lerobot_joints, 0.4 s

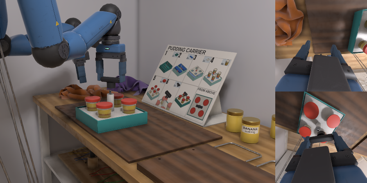R joints -31 9 106 0 -114 -4, 420 -11 178, 0 -1 -100, 58 -82 1, 79. L joints 11 -6 113 3 -101 -25, 417 268 131, 12 -4 -99, -26 -96 0, 73. Torso joints 845. Base. Camera -97 -1034 393, 51 83 -23, 85 -52 0
{"right_j1.pos": -31.2, "right_j2.pos": 8.6, "right_j3.pos": 105.5, "right_j4.pos": -0.4, "right_j5.pos": -114.1, "right_j6.pos": -4.0, "right_grip.pos": 84, "left_j1.pos": 10.9, "left_j2.pos": -5.6, "left_j3.pos": 112.9, "left_j4.pos": 3.4, "left_j5.pos": -101.0, "left_j6.pos": -25.3, "left_grip.pos": 77, "t1.pos": 845.0, "forward.pos": 0.0, "left.pos": 0.0, "turn_left.pos": 0.0}

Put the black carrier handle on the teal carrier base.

{"right_j1.pos": -32.4, "right_j2.pos": 10.4, "right_j3.pos": 102.9, "right_j4.pos": 0.1, "right_j5.pos": -113.4, "right_j6.pos": -0.6, "right_grip.pos": 74, "left_j1.pos": 11.0, "left_j2.pos": -5.5, "left_j3.pos": 112.8, "left_j4.pos": 3.5, "left_j5.pos": -101.0, "left_j6.pos": -25.4, "left_grip.pos": 77, "t1.pos": 845.0, "forward.pos": 0.1, "left.pos": 0.0, "turn_left.pos": 0.0}
